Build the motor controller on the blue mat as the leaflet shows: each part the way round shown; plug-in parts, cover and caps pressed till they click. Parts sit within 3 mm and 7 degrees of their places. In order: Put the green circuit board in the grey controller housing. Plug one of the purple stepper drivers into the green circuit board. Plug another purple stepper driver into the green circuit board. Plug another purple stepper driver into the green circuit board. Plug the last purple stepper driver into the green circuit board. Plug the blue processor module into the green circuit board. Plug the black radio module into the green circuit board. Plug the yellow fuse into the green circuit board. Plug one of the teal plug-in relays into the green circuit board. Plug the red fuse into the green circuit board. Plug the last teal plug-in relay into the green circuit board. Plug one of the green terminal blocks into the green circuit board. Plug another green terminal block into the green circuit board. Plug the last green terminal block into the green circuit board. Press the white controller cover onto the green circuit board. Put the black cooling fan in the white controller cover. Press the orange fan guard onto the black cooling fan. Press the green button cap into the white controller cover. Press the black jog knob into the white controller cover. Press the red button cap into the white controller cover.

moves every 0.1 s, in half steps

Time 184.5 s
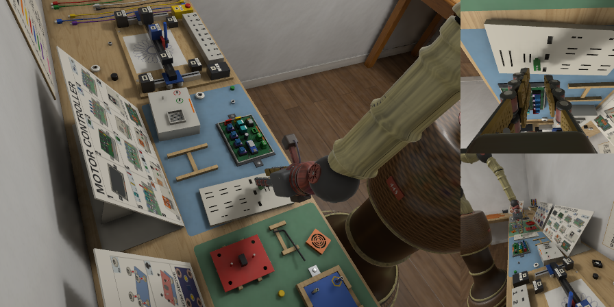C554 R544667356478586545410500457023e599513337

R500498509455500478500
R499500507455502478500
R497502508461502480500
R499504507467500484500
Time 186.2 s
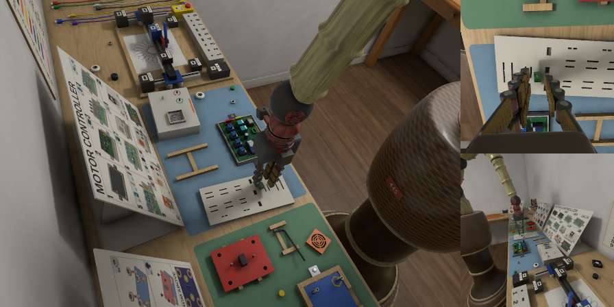C554 R543670357500600500409500458023e584504360

R501506502
R501516502
R503520501
R502518499501500502484
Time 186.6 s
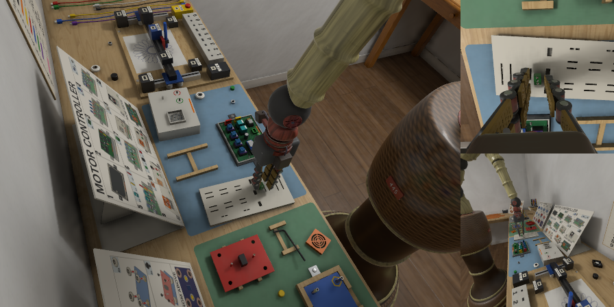C554 R543673357500600500409500458023e582506360

R502510499
R502504499
hold
R503498501
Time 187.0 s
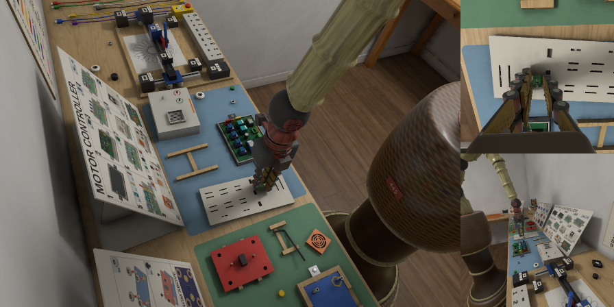C554 R543675357500600500409500458014e581508360

hold
hold
hold
hold
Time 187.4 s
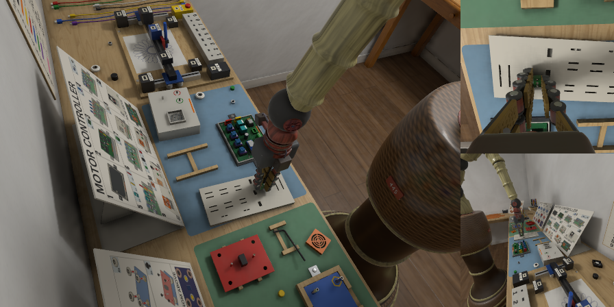C554 R543675357500600500409500458011e581508360

R503488501
R503478503
R500460511
R501452526
